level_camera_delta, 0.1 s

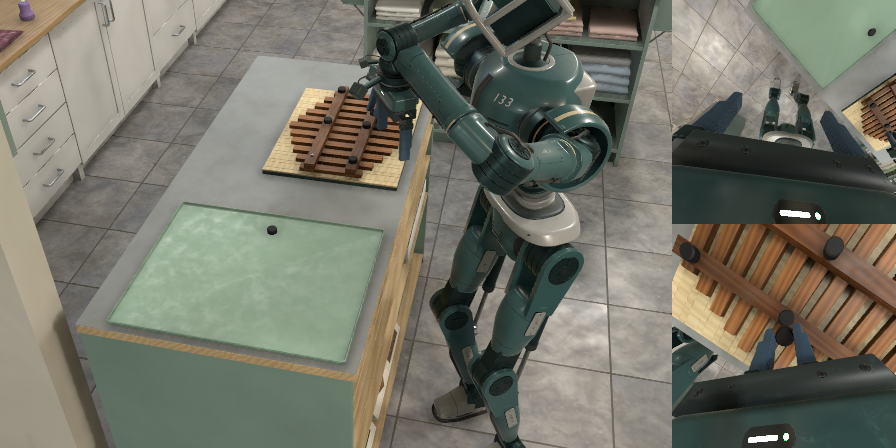R 96 1197 2009, -31 93 -21, -53 1 85, 25. L 102 850 1316, 0 100 0, -31 0 95, 110. Base. Camera 1297, -1 63 78, 100 1 0

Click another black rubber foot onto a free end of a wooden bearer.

R504500555500500502475 L500500500 B500500500
